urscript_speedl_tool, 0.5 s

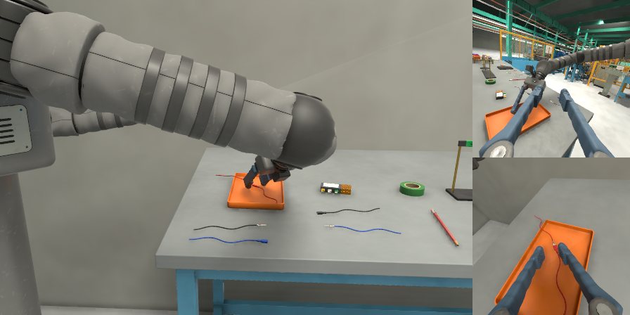R 54 373 1015, -33 62 72, 91 -1 42, 31. L -96 217 1034, 66 0 -75, -75 0 -66, 37. Camera 406, 0 29 96, 100 0 0

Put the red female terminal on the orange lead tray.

speedl(in_tool([0.068, 0.000, -0.105, 0.00, 0.00, 0.00]), a=5) # right
rq_move(191) # right
speedl(in_tool([0.000, 0.000, 0.000, 0.00, 0.00, 0.00]), a=5) # left
rq_move(179) # left
